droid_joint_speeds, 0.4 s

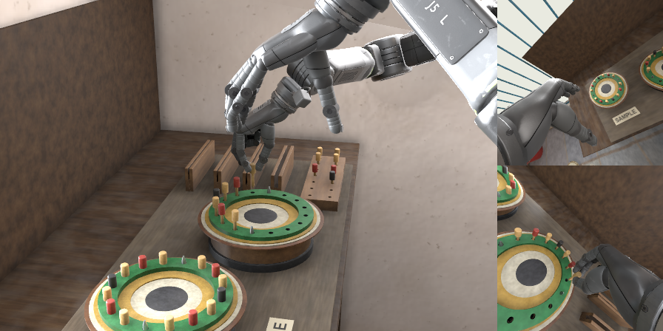R joints 60 37 -69 104 34 -73 57, 523 -118 150, 3 1 -100, 99 13 3, 6, tips 15 36 125, 24 57 126, 7 57 125, -10 40 61, -21 40 56. L joints 71 70 -38 121 75 -95 40, 414 319 394, 0 0 -100, -100 5 0, 96, tips 15 12 123, 21 -106 124, 4 -106 125, -13 -107 122, -28 -104 102. Torso joints 333. Base. Camera 347 998 620, 15 -91 -39, -99 -16 0

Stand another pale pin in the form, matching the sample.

[-0.02, -0.01, -0.01, -0.03, -0.02, 0.03, 0.00, 1.00, 0.000, 0.000, 0.000, 0.000, 0.000, 0.000, 0.000, 0.000, 0.000, 0.000, 0.000, 0.000, 0.000, 0.000, 0.000, 0.00, 0.00, 0.00, 0.00, 0.00, 0.00, 0.00, 0.00, 0.000, 0.000, 0.000, 0.000, 0.000, 0.000, 0.000, 0.000, 0.000, 0.000, 0.000, 0.000, 0.000, 0.000, 0.000, 0.000, 0.000, 0.000, 0.000]
